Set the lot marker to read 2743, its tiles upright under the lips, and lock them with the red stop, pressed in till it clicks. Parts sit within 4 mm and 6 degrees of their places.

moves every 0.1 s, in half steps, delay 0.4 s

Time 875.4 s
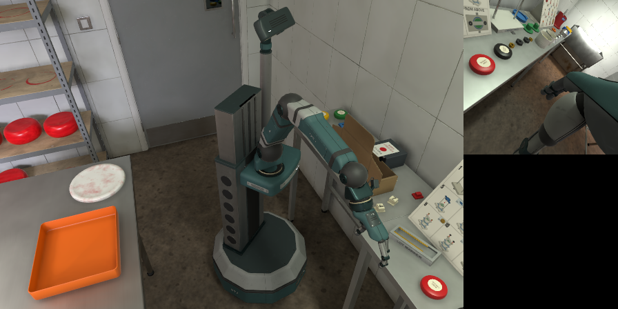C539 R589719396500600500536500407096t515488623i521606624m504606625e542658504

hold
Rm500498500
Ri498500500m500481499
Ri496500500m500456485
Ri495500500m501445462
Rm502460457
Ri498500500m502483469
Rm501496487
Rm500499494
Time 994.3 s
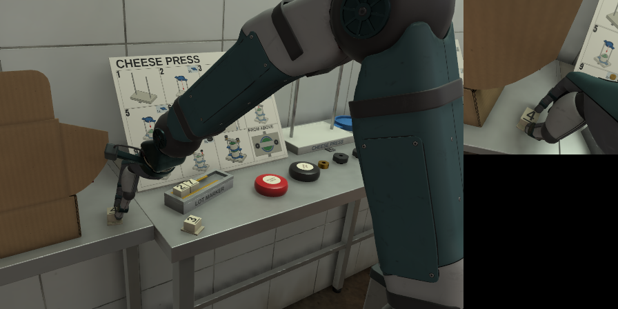C523 R450599413463592488469500595011t515526624i516561625m506544573e533503341

R498500500t501511497i501488496m500500497
hold
Rm500500497
hold
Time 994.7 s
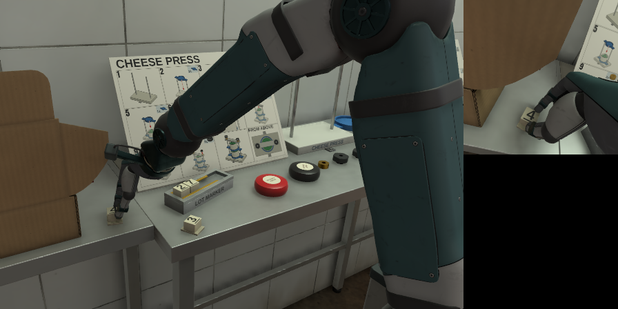C523 R450599413463592488469500595010t515527624i516561626m506544569e533503341

R508490499t501509498i501491497m500500497
R519476496500500498500t501508499i501493498m500500497
R543470491500500496500t501507499i501494498m500501498
R572474486503502492500t501506499
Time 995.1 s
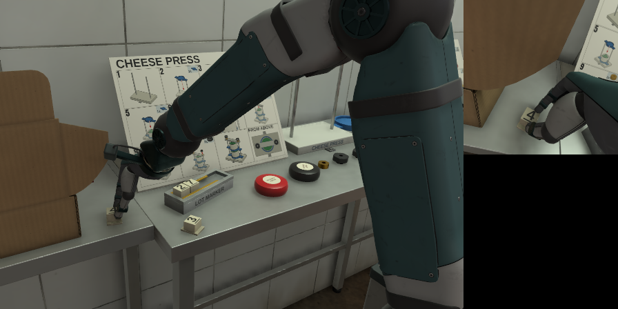C523 R450599413463592488469500595010t515527624i515561625m506544566e533503342

R596480491503506492500i501495499m500500501
R604478504501512494500
R602478519500520498500t501505499m500500502
R601476531500526500500m500500502
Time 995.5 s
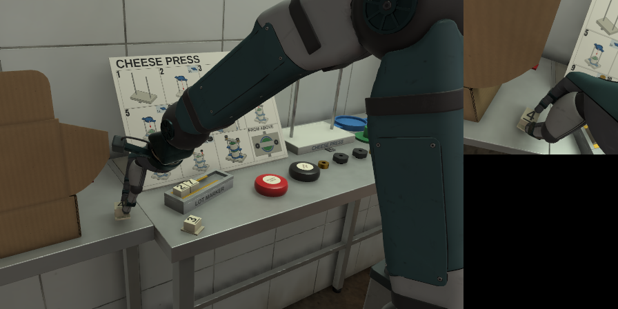C523 R458595411466593489470500595011t515526624i515561625m506545563e540500336

R602486540498530502500
R604500542498532504500i500495499
R602518544500532504500
R600534541502530504500
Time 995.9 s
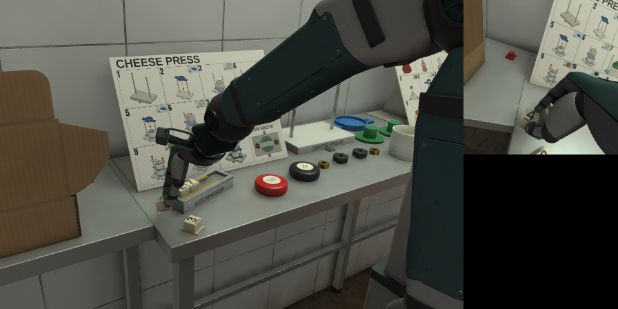C523 R479590414466594494482500598011t516526624i516562626m507545565e550498327

R583542533500526502500m500500501
R558544525500518502500
R531536513500506496500
R513520508501492490500
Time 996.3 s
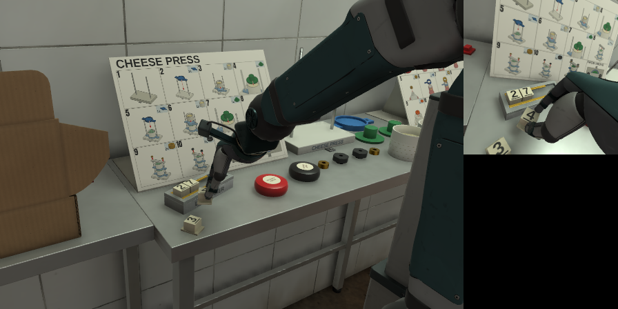C523 R498593422462592501503500600011t516527624i515562626m507544566e552498324

R504506504500482482500
R500500504500476478500
R498500504501472476500
R496500502501470476500
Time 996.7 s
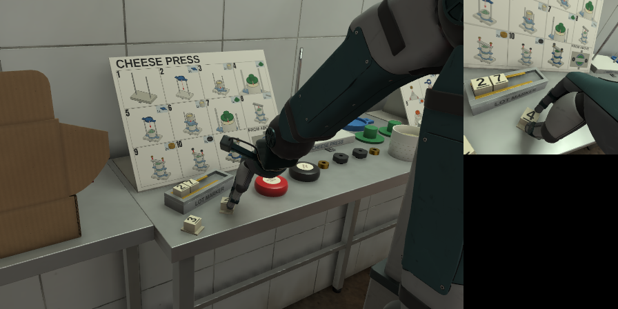C523 R505599425464593503508500600011t516526624i515562626m507544567e550498329

R494500499503468476500
R494500499505468476500t499504499
R494500499504468478500
R494502499506468479500
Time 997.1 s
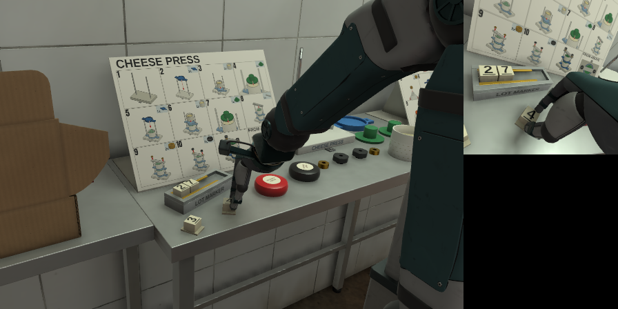C523 R506599425479598498489500599011t516526624i515562626m507544567e549499331

R494500499506468479500
R494500497508468481500
R494502497510470481500
R496502496510468481500
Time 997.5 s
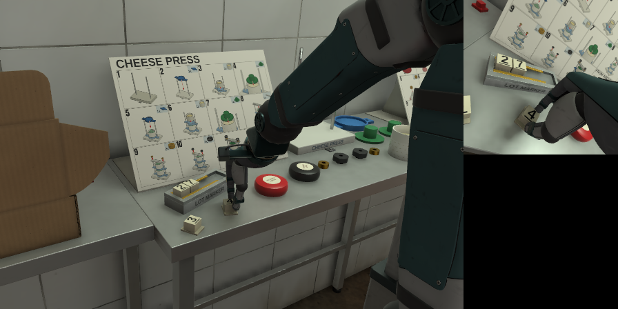C523 R505599425496600499467500594012t516526624i515562626m507544567e549499332

R496502498512468481500
R496502498514468481500
R496502496514470483500
R496502496516470484500
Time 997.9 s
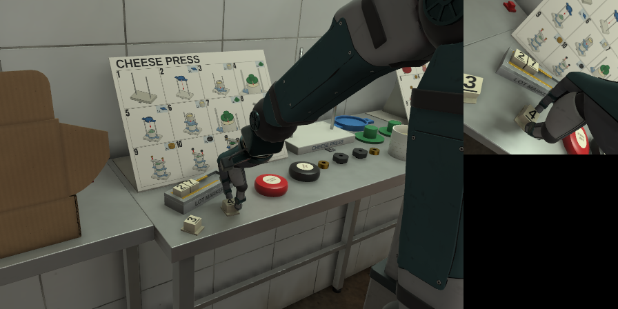C523 R505600425510599506446500584012t516526624i515562626m507544567e548499332

R496502496516472484500
R498502496513478487500
R498488498509486491500
R498466502505492494500
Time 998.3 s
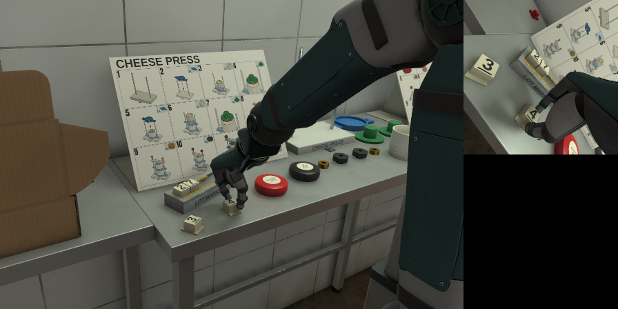C523 R505600425519596519429500571012t516526624i515562626m507544567e549499331

R489450523500496496500
R478446556495496493500
R468460585491494489500
R463480598491494489500
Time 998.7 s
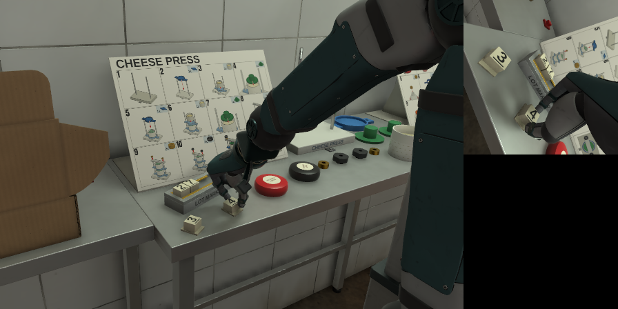C523 R505597425523593529421500562012t515526624i515562626m507544567e550498328

R466498589493494491500
R474508570495496493500
R485508543498496496500
R494504517500498498500
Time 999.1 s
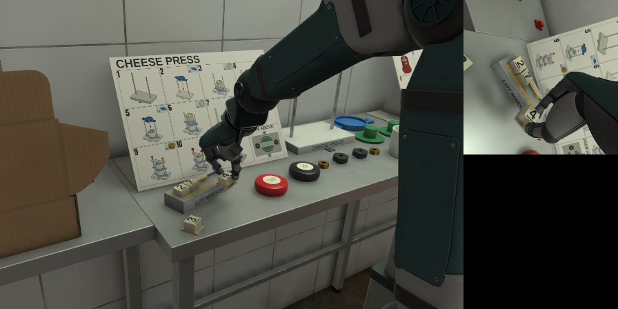C523 R499589440528593525419508558012t515526624i515562626m507544567e544500340

hold
hold
hold
R498504500
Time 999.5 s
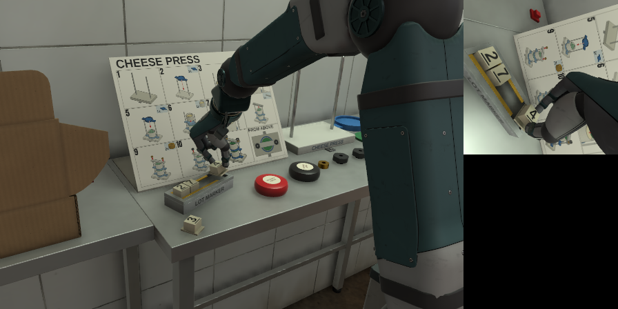C523 R495590450531592523418513556012t515526624i515562626m507544567e540504350

R498508500500498500500
R496508504
R494506503
R496506502502500502500
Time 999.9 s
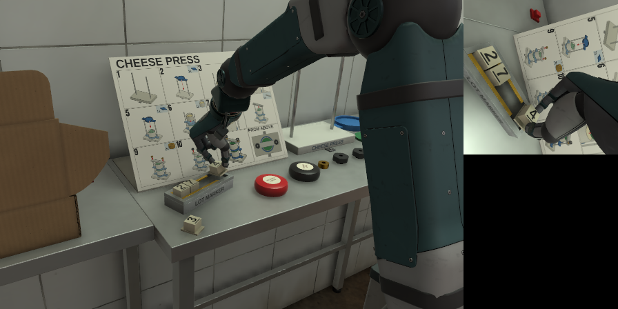C523 R495590450531592523418513556012t515526624i515562626m507544567e540504350

R500508498506500503500
R504508498510500503500
R504510498512498503500
R506512499515498506500
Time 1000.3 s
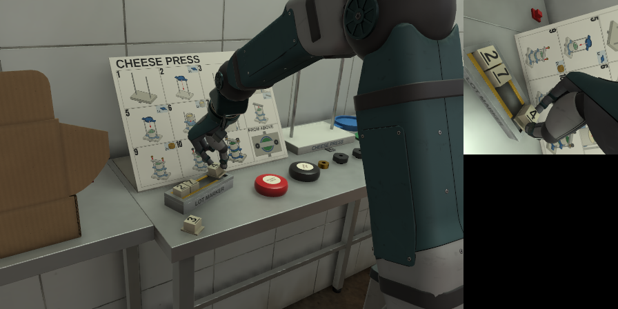C523 R494592450531592524418513556012t515526624i515561626m507544567e539504351

R506512499519500506500
R506508499513500506500
R502504498
hold
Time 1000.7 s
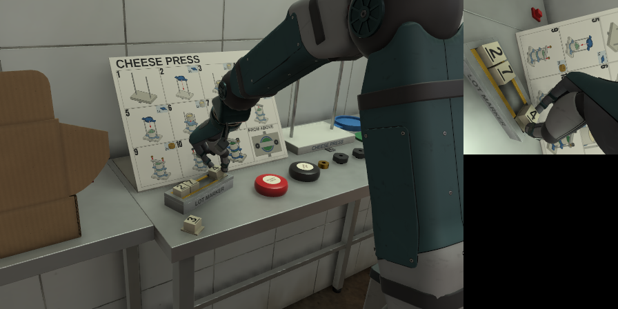C523 R495593450528591532417506556012t515526624i515561626m507544567e540503349

hold
R498502500t500509498i501493497
R496504498498500500500t501513497i502489496m500500499
R493504491496500502500m500500498
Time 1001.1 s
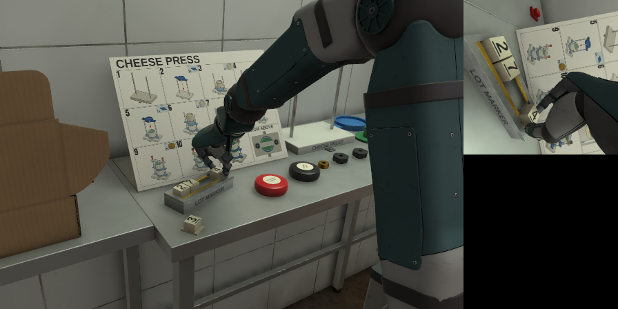C523 R496594450526589537417500556012t515526624i515561626m507544567e541503347

R488502485496502504500t502513497i502489497m500500497
R479502473493502505500
R472502465493500505500t503513497
R468500460491500505500
R468498460491500505500
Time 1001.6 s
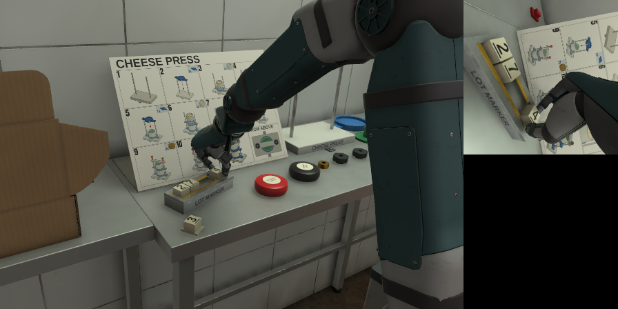C523 R495595449525590536417501556011t514527624i516561625m507544565e541503347

R475498471494500503500
R482498482
R491500491498500502500
hold
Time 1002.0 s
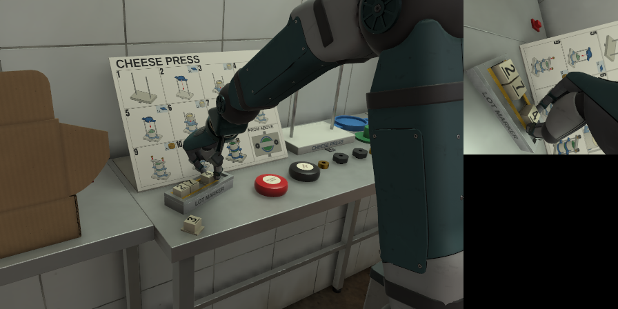C523 R490595442522592531418500557010t514527624i516561626m507544564e541502344

hold
hold
R498498498t502506499i501494498
R498494498t501500500i501500500
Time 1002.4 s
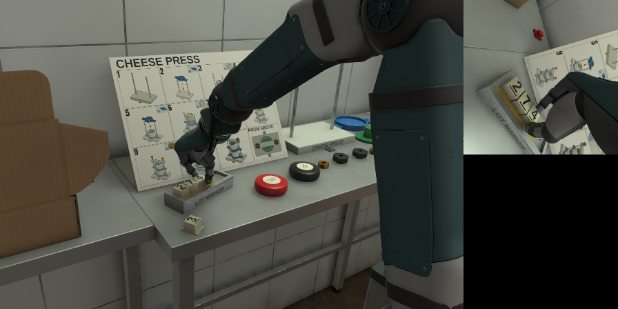C523 R487594439521593529418500557010t515527624i516561626m507544564e541502343

R496492500t500498500i500502500
R496488496t500496500i500504500
R498482480500498500500t500490500i499513500m500500502
R501478456500494500500t500492500m500499505
R500482426500492500500t500497500i499507500m500500506
R501492401500488500500m500500506
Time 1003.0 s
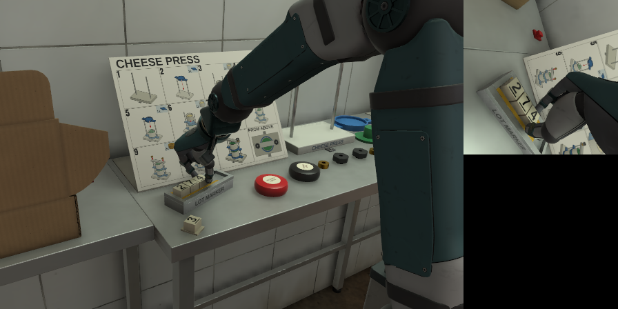C523 R487593439520594529418501557014t515525624i516563626m507544564e541501342

R498502389500486500500m500500505
R498512391500486502500m500500504
R497526417498490502500
R498532449498492500500
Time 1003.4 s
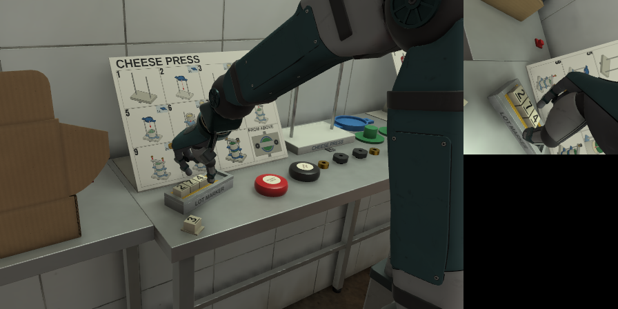C523 R487590428519593530415500553026t515518624i515575626m507544569e547499332

R496526477
hold
R498502498
hold
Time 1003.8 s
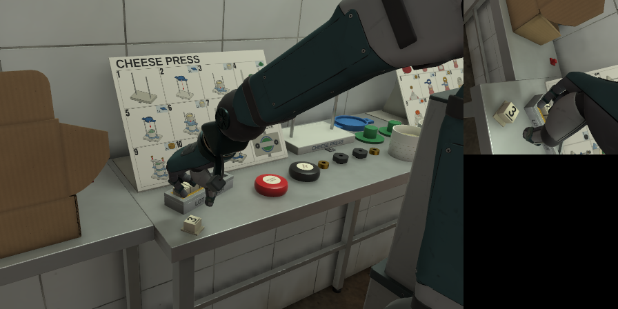C523 R487593409516593532411499546025t515519624i515574626m507544574e553498322

hold
hold
R500510498t500505500i500492499
R500522498
R498522498t500505500
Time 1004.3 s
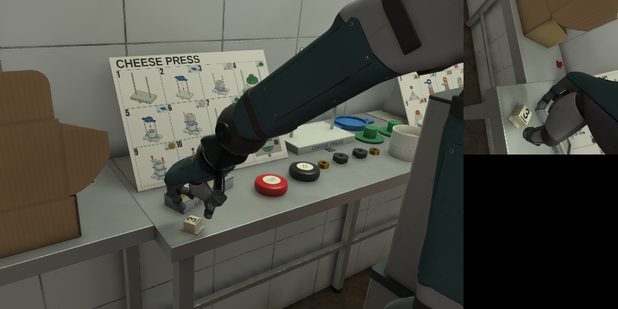C523 R486595407516594532410500544025t515519624i515574626m507544574e553498323

R498516500t500504500i500495500
R500508500t500504500
Rt500504500i500496500
Rt500505500i500495500
Rt500505500i500497500
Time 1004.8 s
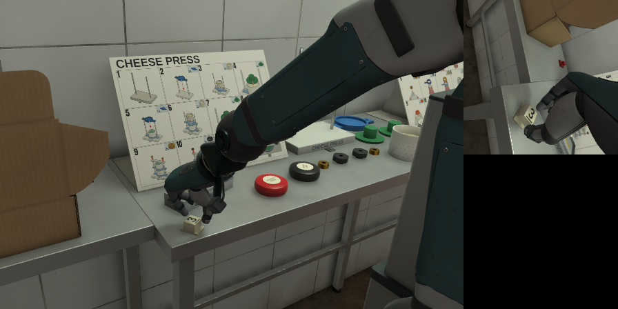C523 R486599407515594532410500544017t515524624i515567625m507544574e551498324

Rt501503499i501496499
Rt501508497i501492497m500500498
R500496500t501511496i502488496m500500497
R500476500i502490497m500500497
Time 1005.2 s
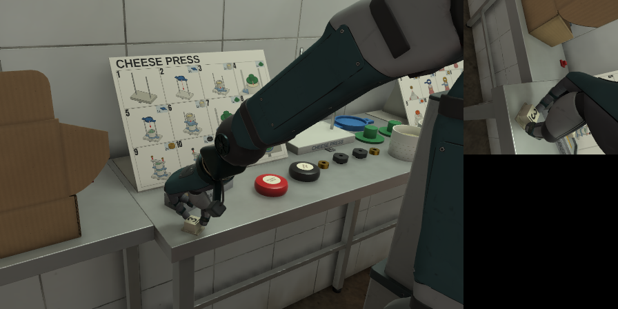C523 R486599407515594532410500544011t515528625i515564626m507544574e551498325

R502452504500502500500t501512497i502489497m500500497
R507436527498506498500m500500497
R512436556496510496500m500500497
R517460586494514495500
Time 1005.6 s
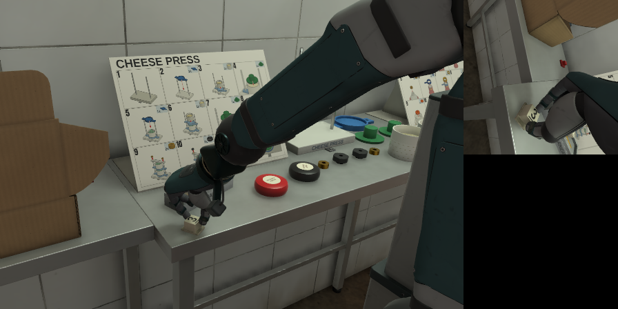C523 R486598407515594532410500544010t515528624i516562625m507544571e552498324

R521484603495516493500m500500497
R524498611495518493500
R526500614494516495500t501511498m500500497
R528502612494516495500
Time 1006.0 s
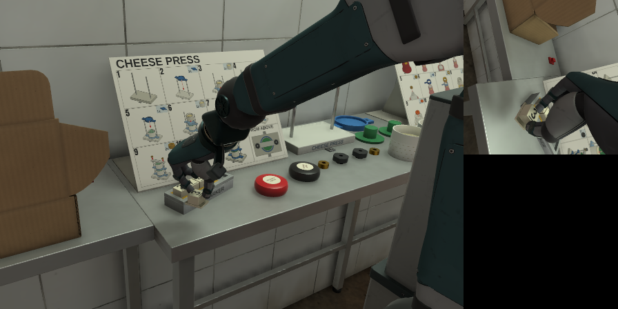C523 R488586417519594528413503550010t515529624i516562625m507544568e551498325

R526506606494512495500m500501497
R521516581496508496500
R515524550498506498500
R508518523
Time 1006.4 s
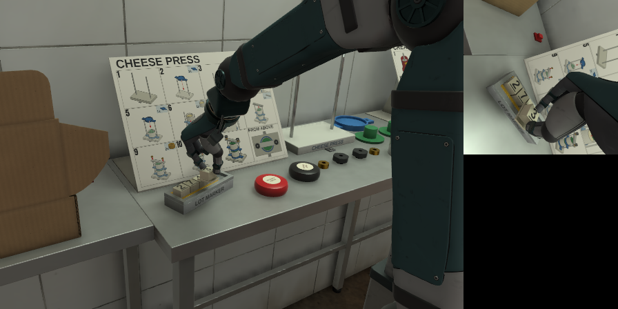C523 R493586439526594521420509559010t515529624i516562625m507544565e543501341

R503508508
hold
hold
R502508498t501510497i501490497
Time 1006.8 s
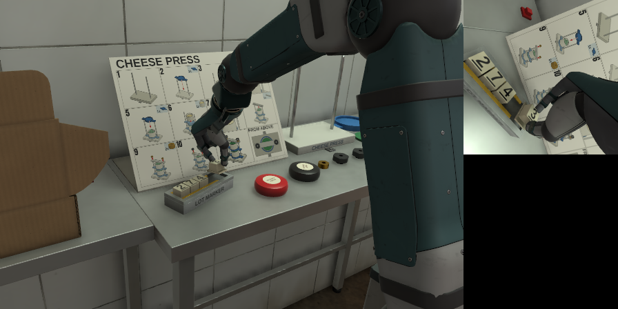C523 R496590450529594517423512563010t515529624i516563625m507545562e540504351

R502514498t501508498i501492498
R500512502t501507498i501493498
R498508504t501506498i501494498m500500501
R498508500508500503500t500505499
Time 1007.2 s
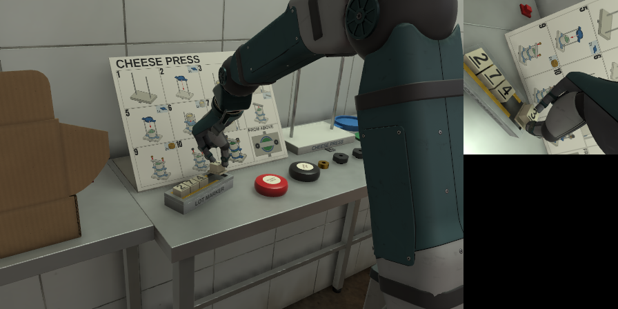C523 R496590450529594517423512563010t515529624i516563625m507545562e540504351

R501510494515500508500i500495499m500499502
R505510492519500508500t500505499
R505510494515500506500i500496499m499499502
R502506498510500503500t501504499m499500502
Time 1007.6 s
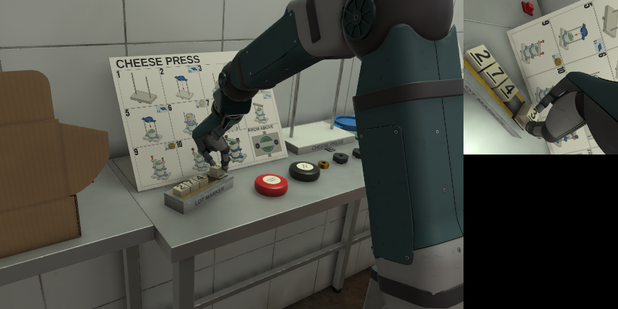C523 R496593451528594519423510563011t516528624i516563625m507545563e539504352

R500504498
R500504500500500500500m500500502
R500502500
Rt501505499i501494498
